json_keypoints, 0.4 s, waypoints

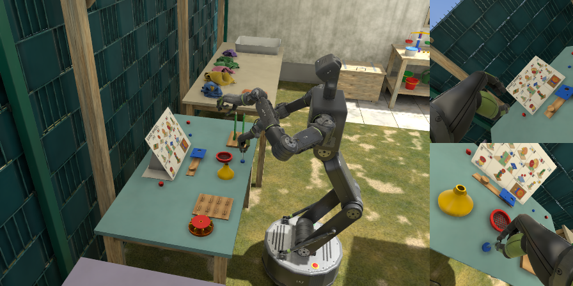R 457 -59 84, 0 0 -100, 100 0 0, 0, tips 14 37 124, 16 54 126, 6 44 70, -10 40 62, -21 39 55. L 535 211 476, 46 -6 -88, -84 29 -46, 27, tips 15 -26 124, 24 -68 126, 6 -68 125, -9 -40 66, -21 -39 60. Base. Camera 229 1827 1282, 18 -84 -52, -97 -22 2
{"right": {"points": [456.4, -59.6, 204.3, 447.0, -59.5, 84.2, 467.0, -59.5, 84.3], "thumb": [14.4, 37.0, 124.3], "index": [16.5, 54.5, 126.0], "middle": [6.3, 44.0, 69.9], "ring": [-9.6, 40.1, 61.7], "little": [-20.7, 39.2, 55.5]}, "left": {"points": [480.0, 218.8, 582.4, 515.9, 218.0, 465.6, 555.1, 204.4, 487.1], "thumb": [14.8, -25.9, 124.4], "index": [23.6, -67.6, 125.9], "middle": [6.2, -67.8, 125.3], "ring": [-9.5, -40.2, 66.0], "little": [-21.1, -39.1, 59.8]}, "base": [0.0, 0.0, 0.000]}

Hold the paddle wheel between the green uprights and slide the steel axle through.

{"right": {"points": [457.2, -90.6, 202.4, 447.3, -73.1, 83.6, 467.3, -73.1, 83.7], "thumb": [15.9, 49.2, 120.7], "index": [18.3, 42.3, 121.8], "middle": [6.3, 44.1, 65.1], "ring": [-9.5, 40.8, 57.0], "little": [-21.0, 40.1, 52.3]}, "left": {"points": [479.5, 218.8, 582.6, 515.3, 218.2, 465.6, 554.8, 204.4, 487.3], "thumb": [14.8, -25.7, 124.7], "index": [23.7, -67.6, 125.8], "middle": [6.2, -67.9, 125.4], "ring": [-9.5, -40.2, 66.1], "little": [-21.0, -39.1, 59.8]}, "base": [-0.3, 0.2, 0.000]}
